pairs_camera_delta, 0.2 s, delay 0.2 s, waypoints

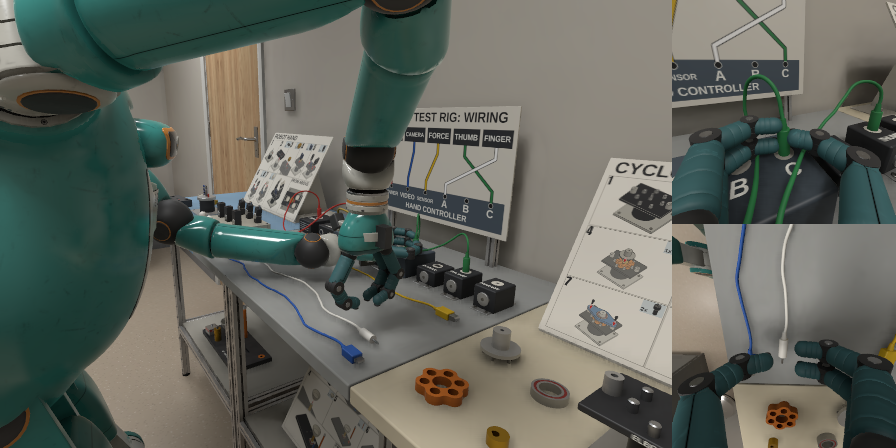R 42 123 631, -1 97 24, 79 -14 60, 20, tips 0 -19 129, 12 18 131, -12 18 131. L 179 39 903, 97 -7 22, 23 32 -92, 5, tips 0 11 128, 12 -10 130, -12 -11 131. Base. Camera 1126, 1 -97 -25

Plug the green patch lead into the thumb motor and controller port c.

R: position x=+2 y=+0 z=+0 rotation rx=+0.5 ry=-0.2 rz=-0.6 grip=+1 thumb thumb_x=+0 thumb_y=+0 thumb_z=+1 index index_x=+0 index_y=+0 index_z=+0 middle middle_x=+0 middle_y=+0 middle_z=+0 | L: position x=+0 y=+7 z=+2 rotation rx=+0.2 ry=+0.0 rz=+0.1 grip=-5 thumb thumb_x=+0 thumb_y=-13 thumb_z=-8 index index_x=+0 index_y=+11 index_z=-6 middle middle_x=+0 middle_y=+12 middle_z=-6 | base forward=+0 left=+0 turn_left=+0.0
